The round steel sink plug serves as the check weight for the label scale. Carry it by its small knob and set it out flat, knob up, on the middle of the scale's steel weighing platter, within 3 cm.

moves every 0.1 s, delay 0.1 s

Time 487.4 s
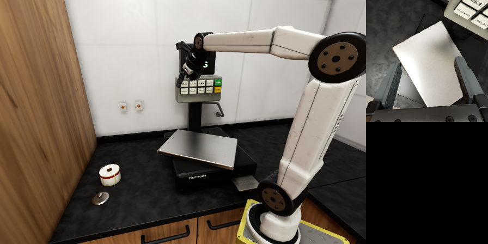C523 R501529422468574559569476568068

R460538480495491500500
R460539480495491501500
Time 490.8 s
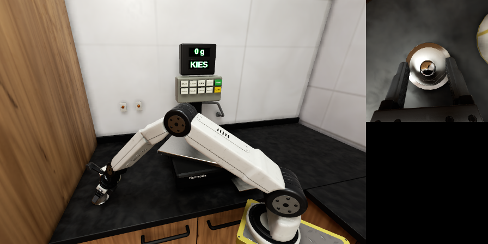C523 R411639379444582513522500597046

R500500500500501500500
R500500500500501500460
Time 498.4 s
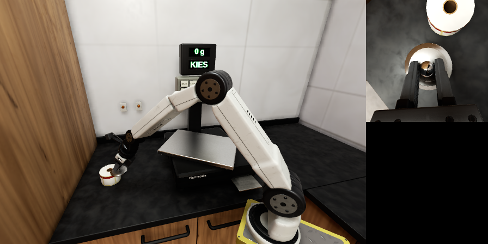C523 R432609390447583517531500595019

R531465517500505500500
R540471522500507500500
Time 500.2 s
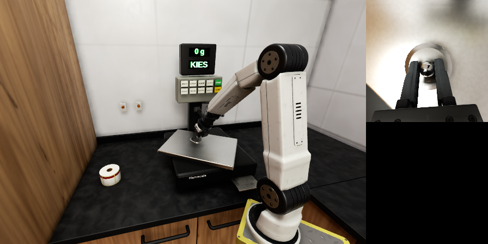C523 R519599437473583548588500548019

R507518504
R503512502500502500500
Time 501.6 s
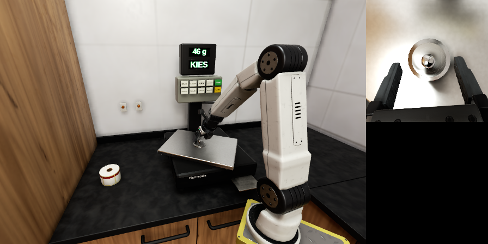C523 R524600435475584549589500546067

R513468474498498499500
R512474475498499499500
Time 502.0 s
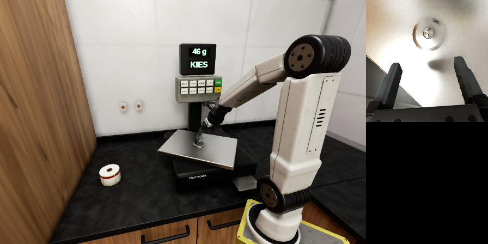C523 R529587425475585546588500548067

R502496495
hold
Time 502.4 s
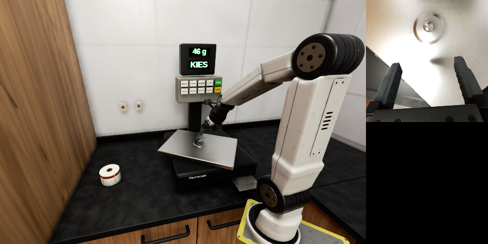C523 R529585423475586545588500548067

hold
hold
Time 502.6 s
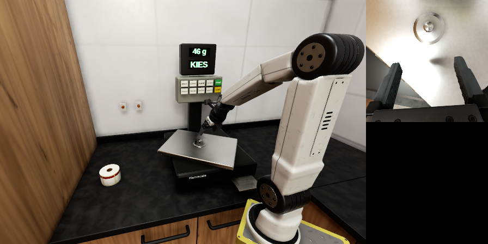C523 R529585423475586545588500548067

hold
hold
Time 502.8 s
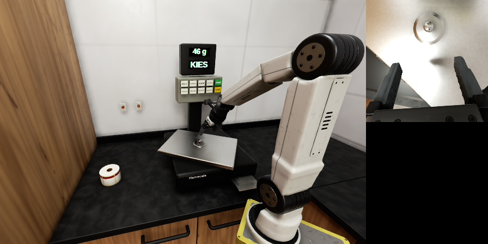C523 R529585423475586545588500548067

hold
hold
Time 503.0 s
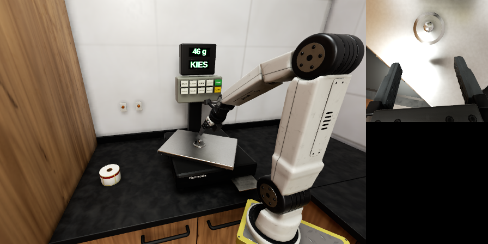C523 R529585423475586545588500548067

done
